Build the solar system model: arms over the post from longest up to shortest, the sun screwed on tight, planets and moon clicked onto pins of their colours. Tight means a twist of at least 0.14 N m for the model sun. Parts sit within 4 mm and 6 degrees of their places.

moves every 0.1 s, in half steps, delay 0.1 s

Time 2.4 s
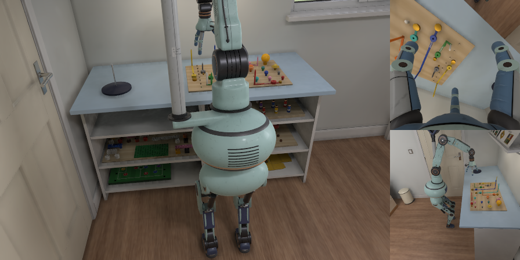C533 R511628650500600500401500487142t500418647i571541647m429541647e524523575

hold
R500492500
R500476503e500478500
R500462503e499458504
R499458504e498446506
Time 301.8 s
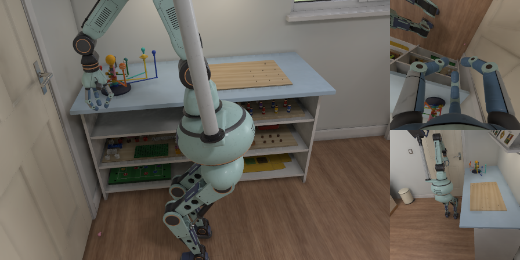C533 R401644529501600500400501505028t500478647i519511646m481511647e467525536

R497538500e502538501
R500542500e500540500
R500540500e500540500
R500540500e499540502
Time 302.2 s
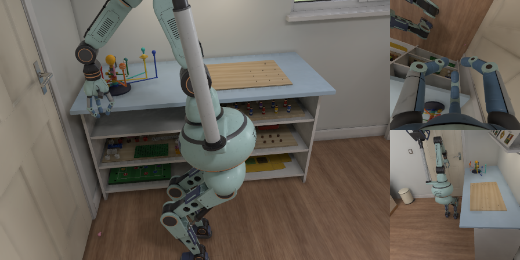C533 R401652529501600500400501505028t500478647i519511646m481511647e467534536

R500540500e499540502
R500542500e497540500
R497542500e497540500
R497544500e497542500
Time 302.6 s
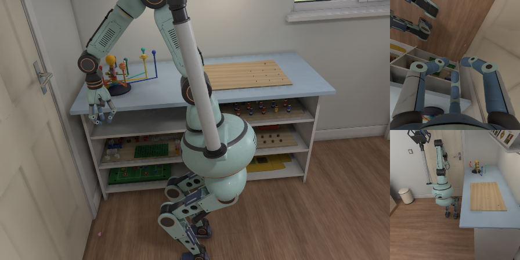C533 R401661529501600500400501505028t500478647i519511646m481511647e467542537

R500540500e500542503
R500540500e500542503
R500542500e499542502
R498544499e499542502
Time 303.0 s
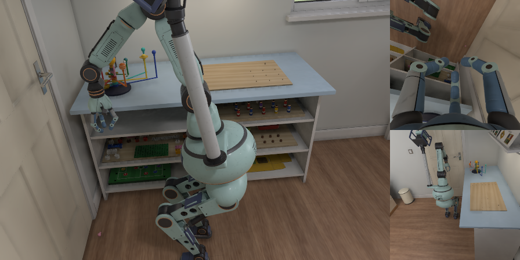C533 R401670529500600500400500505028t500478647i519511646m481511647e467551537

R498540499e500542503
R500540500e500542503
R500540500e500542503
R500542500e500542503
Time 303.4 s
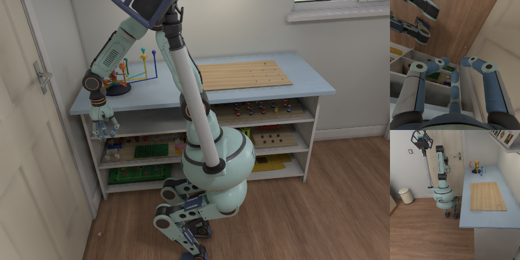C533 R400679529500600500400500505028t500478647i519511646m481511647e467561537

R500538500e503542502
R502536501e505540504
R502534501e505538504
R500528500e508534503
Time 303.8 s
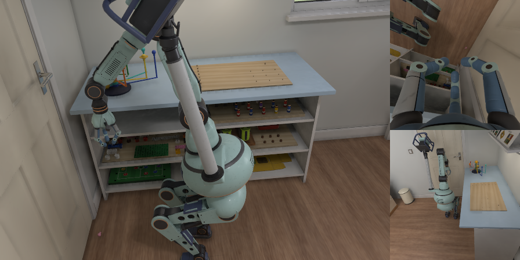C533 R401689529500600500400500505028t500478647i519511646m481511647e467572538

R500520500e504524501
R502510501e502510501
hold
hold
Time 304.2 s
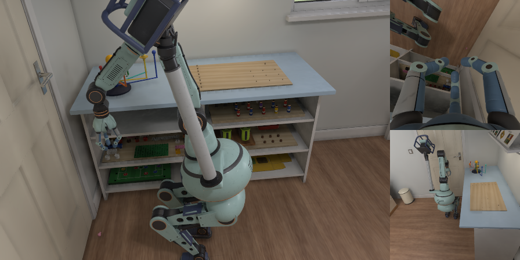C533 R401692529500600500400500505028t500478647i519511646m481511647e468575539

hold
hold
R494518508502500501500
R487538518503500502500
R478566531507498500500
